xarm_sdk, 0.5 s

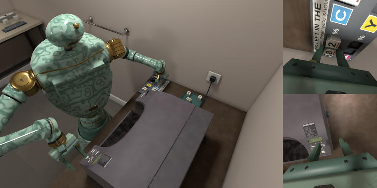R 460 -195 270, 49 19 -85, 36 -93 0, 60. L 94 609 31, -11 29 -95, -93 -36 0, 42. Base. Camera 877 -134 1041, -56 38 -74, 58 81 -2
right.set_servo_cartesian([459.9, -195.0, 270.0, -179.9, -31.9, 21.1])
right.set_gripper_position(461)
left.set_servo_cartesian([93.9, 608.9, 30.8, -179.8, 17.9, -69.0])
left.set_gripper_position(323)
base.move(0.0, 0.0, 0.0)

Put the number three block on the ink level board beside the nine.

right.set_servo_cartesian([460.1, -195.1, 269.9, -179.9, -31.9, 21.1])
left.set_servo_cartesian([129.9, 606.8, 73.7, -179.3, 12.8, -56.8])
base.move(0.1, 0.0, 0.0)
